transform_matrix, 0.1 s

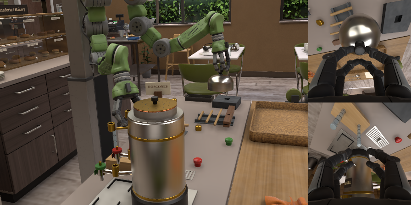R 337 -467 935, 30 -29 -91, 70 72 0, 35, tips 19 -25 147, 18 26 146, -18 25 147, -18 -24 147. L 551 197 1000, 20 -5 -98, 24 97 0, 21, tips 19 18 146, 18 -19 146, -18 -5 146, -18 5 146. Base. Camera 814 -1413 1331, -36 88 -29, 93 36 -5
right matrix: -0.649 0.697 0.304 0.337 0.632 0.717 -0.293 -0.467 -0.423 0.002 -0.906 0.935; gripper: 0.035; thumb: 0.019 -0.025 0.147; index: 0.018 0.026 0.146; middle: -0.018 0.025 0.147; ring: -0.018 -0.024 0.147
left matrix: -0.950 0.237 0.205 0.551 0.233 0.971 -0.048 0.197 -0.210 0.002 -0.978 1.000; gripper: 0.021; thumb: 0.019 0.018 0.146; index: 0.018 -0.019 0.146; middle: -0.018 -0.005 0.146; ring: -0.018 0.005 0.146
base: 0.000 0.000 0.000

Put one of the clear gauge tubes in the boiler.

right matrix: -0.651 0.696 0.303 0.337 0.632 0.718 -0.291 -0.466 -0.420 0.002 -0.907 0.934; thumb: 0.019 -0.026 0.146; index: 0.018 0.025 0.146; middle: -0.018 0.024 0.147
left matrix: -0.950 0.237 0.203 0.551 0.233 0.971 -0.048 0.197 -0.209 0.002 -0.978 1.000; gripper: 0.006; thumb: 0.019 -0.003 0.137; index: 0.018 0.014 0.129; middle: -0.018 0.023 0.126; ring: -0.018 -0.025 0.126
